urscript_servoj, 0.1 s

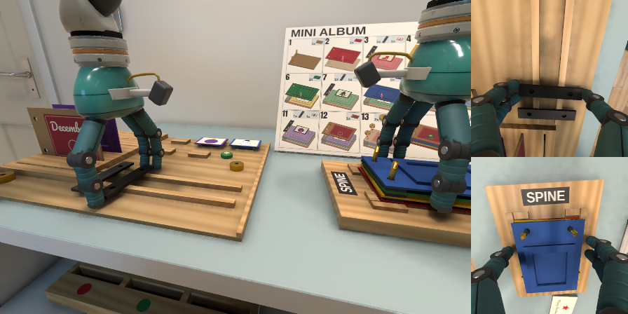R joints 104 37 -77 86 89 -87 55, 517 -24 907, 5 -3 -100, 96 27 4, 113, tips 0 -66 145, 12 64 147, -12 65 147. L joints 71 98 -62 132 90 -74 70, 354 326 883, 2 0 -100, -96 -27 -2, 95, tips 0 59 145, 12 -53 147, -12 -53 147. Torso joints 442. Base. Head 30 21. Camera 185 46 1020, 81 47 -36, 50 -87 0
servoj([1.8222, 0.6470, -1.3450, 1.4998, 1.5512, -1.5142, 0.9675]) # right
rq_move(26) # right
set_thumb([0.000, -0.066, 0.145]) # right
set_index([0.012, 0.064, 0.147]) # right
set_middle([-0.012, 0.065, 0.147]) # right
servoj([1.2395, 1.7090, -1.0761, 2.3086, 1.5682, -1.2928, 1.2204]) # left
rq_move(63) # left
set_thumb([0.000, 0.059, 0.145]) # left
set_index([0.012, -0.053, 0.147]) # left
set_middle([-0.012, -0.053, 0.147]) # left
set_torso([0.442])
set_base([0.000, 0.000, 0.0000])
set_head([0.5228, 0.3654])

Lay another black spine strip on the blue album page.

servoj([1.8289, 0.6498, -1.3400, 1.5012, 1.5574, -1.5219, 0.9675]) # right
set_index([0.012, 0.065, 0.147]) # right
servoj([1.2472, 1.7156, -1.0685, 2.3108, 1.5823, -1.3011, 1.2172]) # left
rq_move(93) # left
set_thumb([0.000, 0.049, 0.146]) # left
set_index([0.012, -0.045, 0.147]) # left
set_middle([-0.012, -0.046, 0.147]) # left
set_head([0.5243, 0.3645])
